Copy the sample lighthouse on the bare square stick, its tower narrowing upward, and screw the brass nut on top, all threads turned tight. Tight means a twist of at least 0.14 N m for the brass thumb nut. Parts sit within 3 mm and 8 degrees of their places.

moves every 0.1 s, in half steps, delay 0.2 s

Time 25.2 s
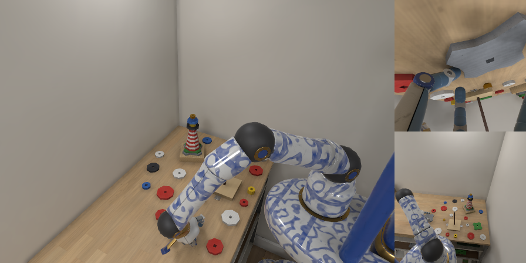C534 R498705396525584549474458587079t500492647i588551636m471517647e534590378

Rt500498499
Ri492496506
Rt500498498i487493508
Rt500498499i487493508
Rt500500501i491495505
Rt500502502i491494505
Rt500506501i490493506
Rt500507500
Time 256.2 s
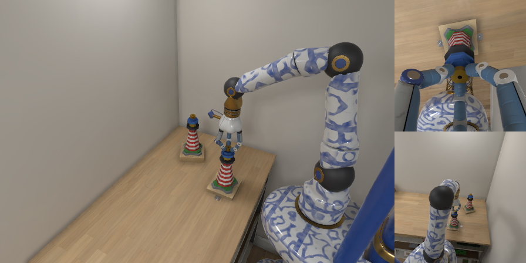C534 R531654456500600500592500539019t500482645i515508645m485508646e596555422

R501496497499492498500t500501500i499500500m501500500
R501496497499480498500t500499500i501500500m499500500
R501496497500464500500t500499500i501501500m499501500
R502498499500436500500t500498499i501501499m498501499
R502500499500412500500t500498499i502501499
R500500500498404501500t500493500i506503500m494504500e511504517
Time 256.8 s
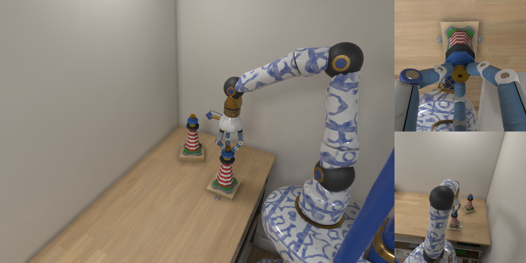C534 R531653456500600500577500564024t500480646i518510646m483509646e596555422

R499500498497402499500t500494501m494504501
R501500502500400500500i505503501
R500500500500400500500t500498501
R500500500500402500500e512506523
R500500500500402500500
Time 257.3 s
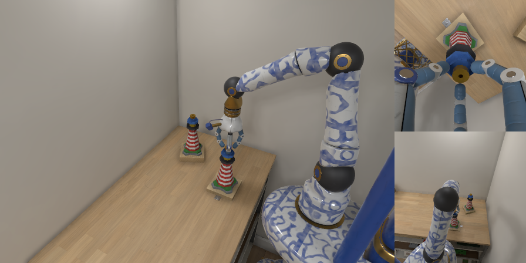C534 R531653456500600500494500600038t500473646i524513646m477513647e599556426

R501500502500402500500e517510532
R500500500499402498500
R500500500499402498500
R500500500500402500500e521518541
R500500500500402500500
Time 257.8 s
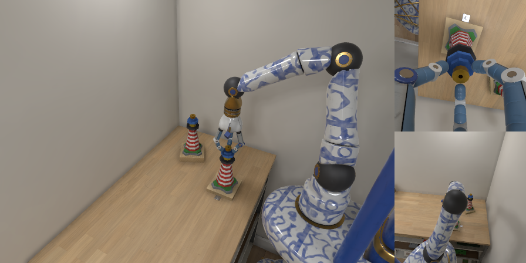C534 R531653456500600500416500554039t500472647i524514646m476513647e603558434

R501500502498402501500
R500500500499402498500e520530552
R500500500500402500500
R500500500500402500500
R500500500500410500500
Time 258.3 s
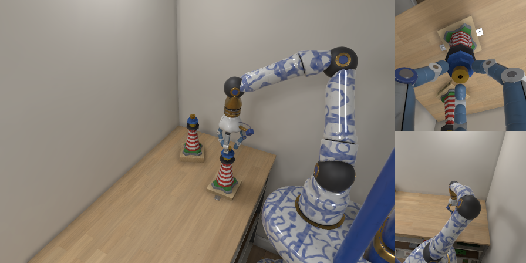C534 R531653456500600500407500464039t500472647i524514646m476513647e609566448

R499500498500444500500
hold
hold
R500500500
Rt500503500i498499500m503499500
